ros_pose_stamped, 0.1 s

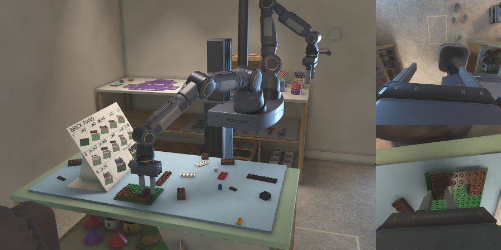R -139 -776 48, 0 1 -100, -99 -12 0, 30. L 271 264 317, 0 0 -100, 0 -100 0, 110. Base. Camera 592 -1820 719, -44 84 -31, 89 46 -3
right_pose: {position: {x: -0.1391, y: -0.7764, z: 0.0478}, orientation: {x: -0.749, y: 0.662, z: 0.001, w: 0.004}}
right_gripper: {position: 0.0305}
left_pose: {position: {x: 0.2706, y: 0.2635, z: 0.3174}, orientation: {x: -1.000, y: 0.000, z: 0.000, w: 0.000}}
left_gripper: {position: 0.1100}
base: {forward: 0.0000, left: 0.0000, turn_left: 0.000}

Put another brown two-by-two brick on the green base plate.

right_pose: {position: {x: -0.1392, y: -0.7772, z: 0.0439}, orientation: {x: -0.749, y: 0.662, z: 0.000, w: 0.003}}
right_gripper: {position: 0.0195}
left_pose: {position: {x: 0.2705, y: 0.2634, z: 0.3174}, orientation: {x: -1.000, y: 0.000, z: 0.001, w: 0.000}}
base: {forward: -0.0001, left: 0.0000, turn_left: 0.000}
